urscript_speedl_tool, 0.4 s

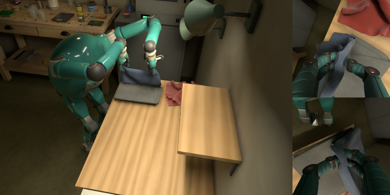R -127 837 1228, 5 96 26, 50 -25 83, 1, tips 0 -8 142, 12 10 145, -12 10 145. L 66 838 1195, 13 96 24, 25 20 -95, 2, tips 0 7 142, 12 -10 145, -12 -12 145. Base. Camera 1783, 2 66 75, 100 -3 0

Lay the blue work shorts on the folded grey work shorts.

speedl(in_tool([-0.014, -0.041, 0.019, -0.09, 0.03, -0.05]), a=5) # right
rq_move(255) # right
set_thumb([0.000, 0.000, 0.000]) # right
set_index([0.000, 0.000, 0.000]) # right
set_middle([0.000, 0.000, 0.000]) # right
speedl(in_tool([-0.017, 0.038, 0.019, 0.06, -0.03, 0.07]), a=5) # left
rq_move(255) # left
set_thumb([0.000, 0.000, 0.000]) # left
set_index([0.000, 0.000, 0.000]) # left
set_middle([0.000, 0.000, 0.000]) # left
set_base([0.000, 0.000, 0.000])
